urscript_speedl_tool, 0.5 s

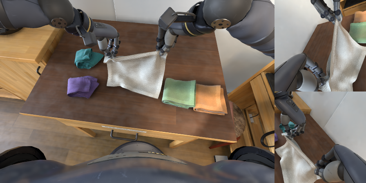R 80 329 329, -13 99 -5, -36 0 93, 0, tips 16 41 125, 22 53 126, 3 47 125, -13 47 122, -28 49 109. L -96 380 363, 0 100 0, -77 0 -64, 2, tips 13 -38 124, 20 -54 126, 4 -58 125, -12 -49 121, -28 -51 110. Base. Head 0 62. Camera 1347, 0 88 47, 100 0 0

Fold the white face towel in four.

speedl(in_tool([-0.041, 0.055, 0.043, 0.01, 0.00, 0.00]), a=5) # right
rq_move(255) # right
set_thumb([0.000, 0.000, 0.000]) # right
set_index([0.000, 0.000, 0.000]) # right
set_middle([0.000, 0.000, 0.000]) # right
set_ring([0.000, 0.000, 0.000]) # right
set_little([0.000, 0.000, 0.000]) # right
speedl(in_tool([-0.041, -0.050, 0.049, 0.00, 0.00, 0.00]), a=5) # left
rq_move(255) # left
set_thumb([0.000, 0.000, 0.000]) # left
set_index([0.000, 0.000, 0.000]) # left
set_middle([0.000, 0.000, 0.000]) # left
set_ring([0.000, 0.000, 0.000]) # left
set_little([0.000, 0.000, 0.000]) # left
set_base([0.000, 0.000, 0.000])
set_head([0.00, 0.00])
